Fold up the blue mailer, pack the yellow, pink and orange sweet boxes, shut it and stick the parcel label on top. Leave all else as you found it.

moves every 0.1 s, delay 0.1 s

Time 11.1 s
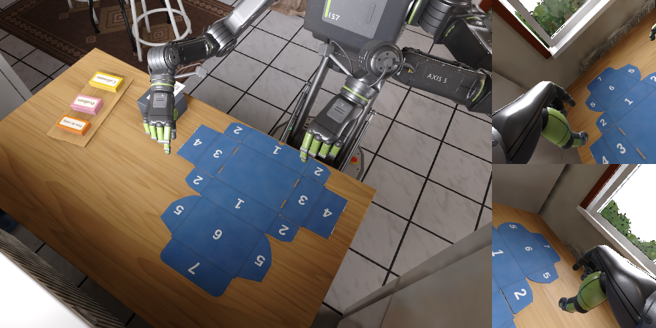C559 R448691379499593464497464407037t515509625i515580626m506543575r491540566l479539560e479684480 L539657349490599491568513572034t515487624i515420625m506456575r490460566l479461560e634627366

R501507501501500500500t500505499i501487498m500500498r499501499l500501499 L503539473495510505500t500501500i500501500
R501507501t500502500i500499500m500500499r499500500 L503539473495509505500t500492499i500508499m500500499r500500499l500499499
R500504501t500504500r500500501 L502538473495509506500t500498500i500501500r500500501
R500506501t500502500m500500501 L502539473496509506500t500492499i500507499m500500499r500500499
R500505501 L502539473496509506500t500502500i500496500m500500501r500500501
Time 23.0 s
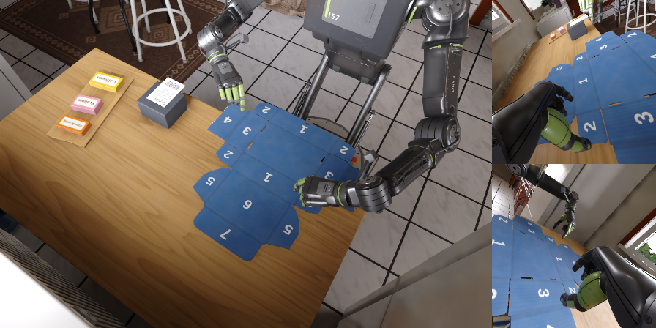C559 R494705426518589458535454418030t516515625i515578626m506543574r490540566l479540559e493694534 L548713351499598519594507466055t515501625i515406625m506456575r490460566l478460559e626678378

hold
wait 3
R500500500 L501500500
hold
hold
L500499501
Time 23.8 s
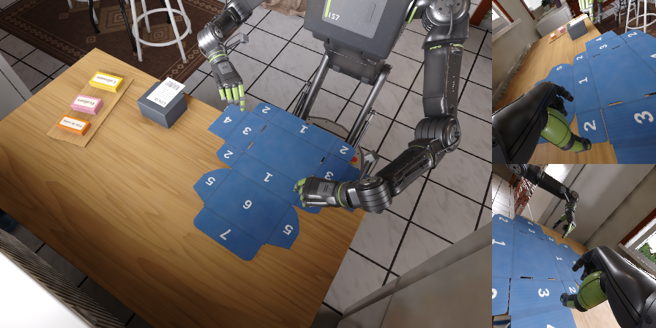C559 R494705426518589459535455418030t516515625i515578626m506543574r490540566l479540559e493694533 L548713351499598519594507466055t515501625i515406625m506456575r490460566l478460559e626678378

hold
R508500504498500499500 L500499501500501500500
R521502509496498498500 L499500501500502499500
R533504514493497497500 L498500503500504499500
R541505517491496496500 L497501503499506498500
R545505519490496495500 L496502503499507498500
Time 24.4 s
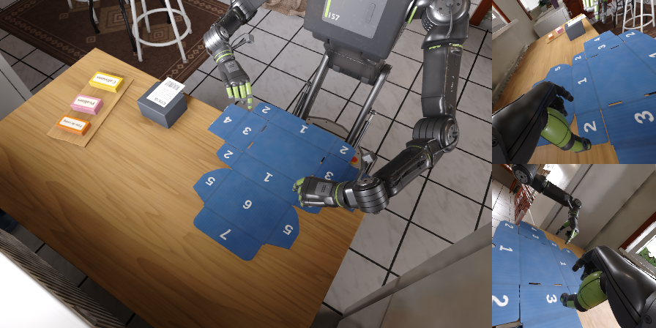C559 R502706429522586454536449422030t516515625i515578626m506543574r490540566l479540559e500696538 L547714352501598519593506463055t515501625i515406625m506456575r490460566l478460559e624677378

R546506519490496495500 L495502504499507498500
R545508518490496495500 L495502504499507498500
R545510517490496495500 L494502504499507498500
R544515514492497495500 L495503503499507498500
R542523509494499496500 L495505503500507498500
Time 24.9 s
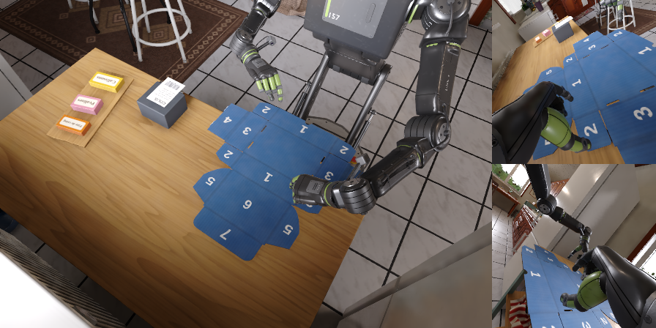C559 R527710439533574441536432435030t516515625i515578626m506543574r490540566l479540559e524697551 L544715353507598517587502451055t515501625i515406625m506456575r490460566l478460559e617675377

R540529504495499497500 L496507503500506498500
R537532501495499498500 L497509503499504499500
R529531493496500498500 L499511501
R518529481 L500511501
R507520474e495517476 L500510500
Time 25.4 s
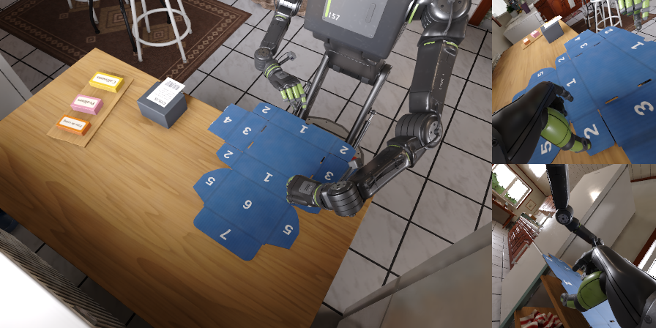C559 R548725440538565434532424443030t516515625i515578626m506543574r490540566l479540559e544698551 L542720354511598515583499444055t515501625i515406625m506456575r490460566l478460559e611674378

R497505475 L500509500
R494496483 L500506500
R496496493 L500502501
hold
hold
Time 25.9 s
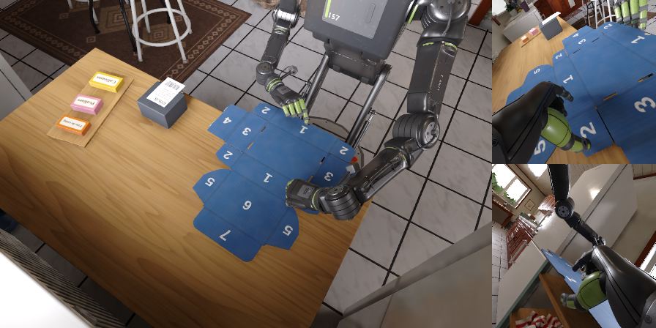C559 R548729429538565434532424443030t516515625i515578626m506543574r490540566l479540559e541704542 L542724354511598515583499444055t515501625i515406625m506456575r490460566l478460559e610675379

hold
hold
L501500500
L501502500
L500504501
L500505501
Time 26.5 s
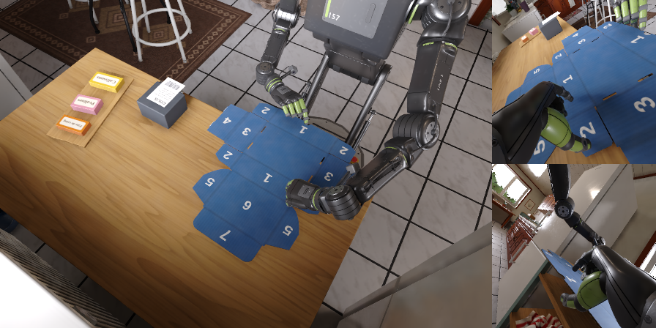C559 R548729429538565434532424443030t516515625i515578626m506543574r490540566l479540559e541704542 L542725354511598515583499444055t515501625i515406625m506456575r490460566l478460559e610675379

L500506501
L501507501
L501509501t499499500
L502510501
Lt498497500
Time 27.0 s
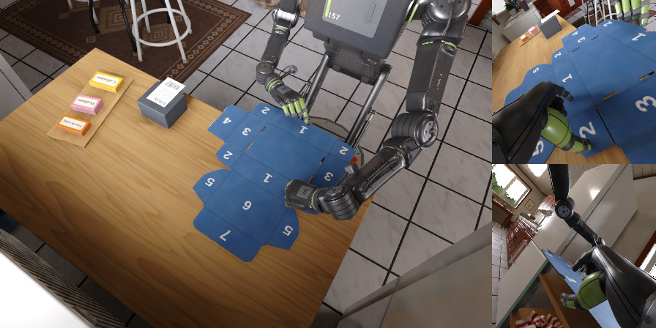C559 R548729430538565434532424443030t516515625i515578626m506543574r490540566l479540559e541704542 L542726354511598514583499444056t516502624i515406625m506456575r490460566l478460559e609675379

hold
hold
R500485498501500501500 L502511500t498496500
R499470496502499501500 L502513501
R497461495503499502500 L502514501t497496501
R495459492503500502500t499501500e484502495 L502515501t496495501i499500501
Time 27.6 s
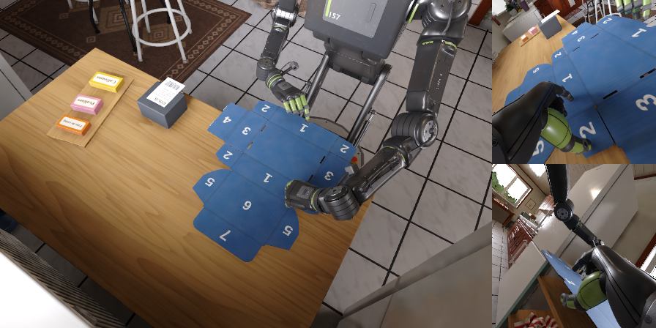C559 R548723429537567435533425442030t516515625i515578626m506543574r490540566l479540559e538704543 L542726354510598514583499444056t516502624i515406625m506456575r490460566l478460559e609675379

R493458488504500502500t498501499e485507485
R491459484504500502500e484512475
R489461480505500502500t498502499e481514466 L502516501t497495501
R487462478505500502500e479514457 Lt498491501i500505500m500500499r500500499
R486464476505500503500 Lt499485501i500511501m500500497r500500497l501500498
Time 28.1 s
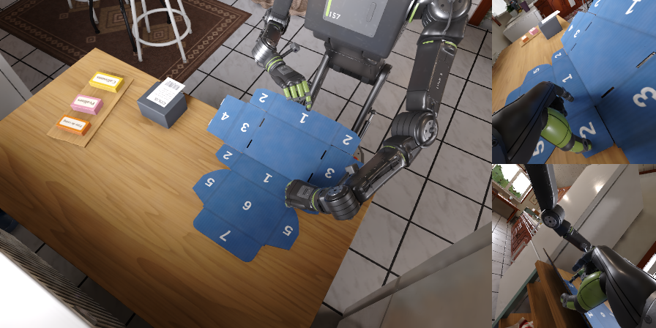C559 R544701423534572440536431437031t516515624i515578626m506543574r490540566l479540559e529708533 L542726354510599514583500444056t516502624i515407626m506456575r490460566l478460559e609675379

R485467475505500502500t498502500 Lt499477500i501519500
R483469472504500502500t498502500 Lm500500497r500500497l501500497
R482472470503500502500e473498446 Lt499479501i501517501m500500497r500500497
R481474469503500501500t499502500e475493448 L504517501t498485500i500512500m500500497r500500497l500500498
R480476468502500501500e475489452 Lt498491500i500506500m500500497r500500497l500500498
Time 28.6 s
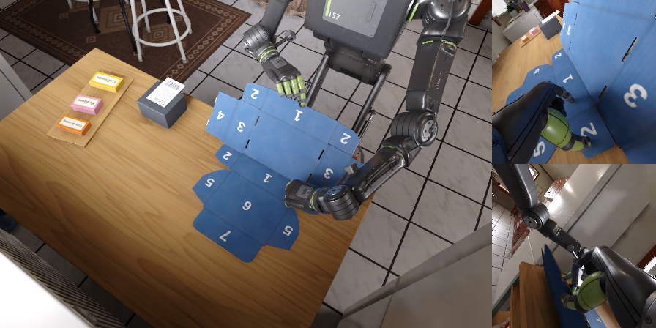C559 R535683410531578446539438432030t515515624i515578626m506543574r490540566l479540559e514711505 L541726354510599514583500444049t517498625i516411626m506456570r490460562l479460556e609675379

R479479467502500501500t499503500e477486457 Lt498495500i500503500m500500497r500500497l500499498
R479482466502500501500e481484462 Lt498497500i500501500m500500497r500499498l500499498
R480487469e485485470 Lt497499500i499500500m500499498
R483492474t499502500e490489478 Lt497500500i499499500m500500501r500498500l500500501
R490496485 L505516502t497501501i499498500m500500503r500499502
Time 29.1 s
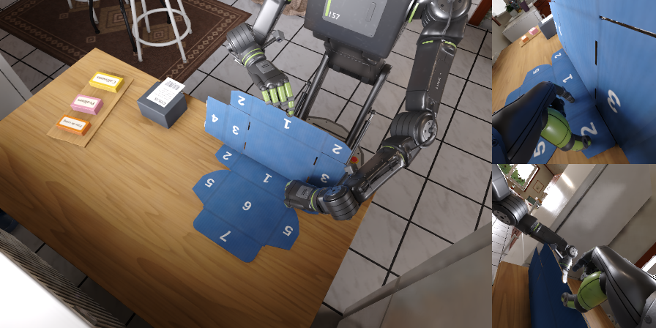C559 R524673393530581449540441430029t515517624i515578626m506543574r490540566l479540559e503703483 L541726354510599514583500444048t518497624i516411626m506456566r490460559l478459553e609675379

Lr500500503l501501503
Rt499501500 Li499497500m500500503
R500500499 L505517501502500499500t498502500m500500503r500500502l500501502
Rt499500500 Lr500500502l500500502
R500500498 Lm500500502
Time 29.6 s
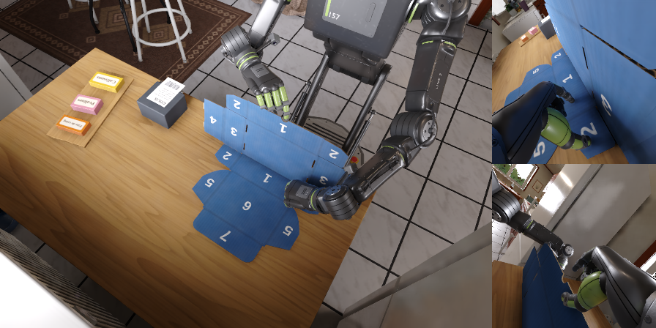C559 R522672389529580448540441430028t515517624i515578626m506543574r490540566l479540559e502702480 L541726354511598514583499444048t517496625i516411626m506456570r490459562l479460556e609675379

Rt499500500 Lr500500502
Lt497503499
R500500498t499500500 Li499496499m500500501
R499501497 Ll500501501
R499501497t499500500 L505516501501500499500
hold
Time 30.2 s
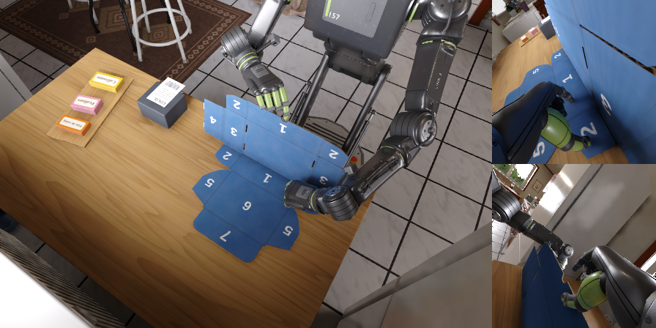C559 R521672389529580448540441430029t515516624i515578626m506543574r490540566l479540559e502702480 L541726354511598514583499444049t517497624i516411626m506456573r490459565l479461558e608674379

R500500498t499499500
hold
R504502503
R512507516
R520512528499500499500
R525518536498500499500
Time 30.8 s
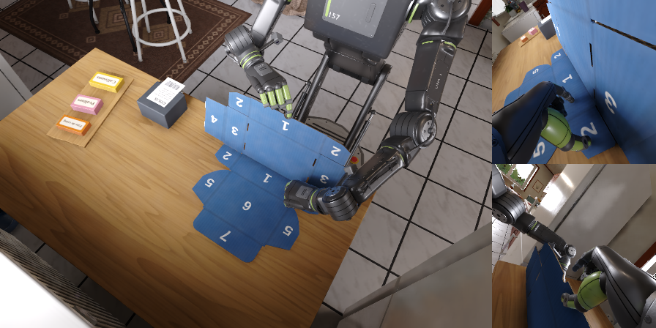C559 R525674394529580448540440430030t515516625i515578626m506543574r490540566l479540559e503703482 L541726354511598514582499443049t518497624i516410625m506456573r490459565l478461559e608674379

R526524539498500499500e528519551
R526529538497500498500e534515558
R523530533497500498500e534509560
R518528526497500498500t500501500e529502553
R512522518t501500500e521498540
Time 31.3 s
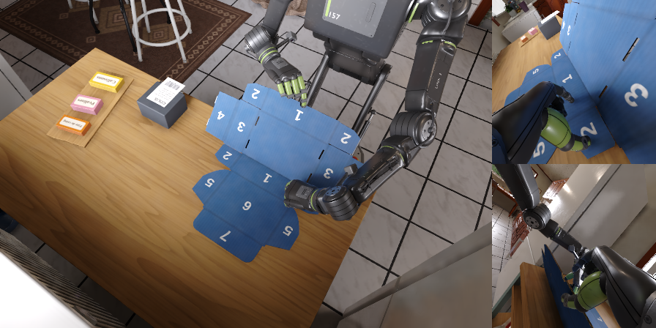C559 R539689415531576443537435434030t514516625i515578626m506543574r490540566l479540559e521711516 L541726354511598514582499443049t517497624i515410625m506456573r490459565l478461559e608674379

R506512508
L504517501
hold
hold
hold
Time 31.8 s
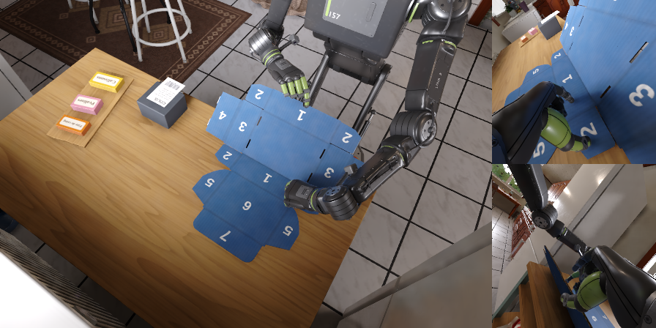C559 R541692418532576443537435434030t515515625i515578626m506543574r490540566l479540559e524711521 L541726354510598514582499443049t517497624i515411625m506456573r490459565l478461559e608674379

R501506501499500499500 L503504500
R503513505498500498500 L502492501
R506519510498500498500 L501479509498500502500
R508521514497500498500 L501469519495500504500t500502500i500498500m500500502r500500502l500500501
R509523515496499499500 L506471530492499505500t500501500
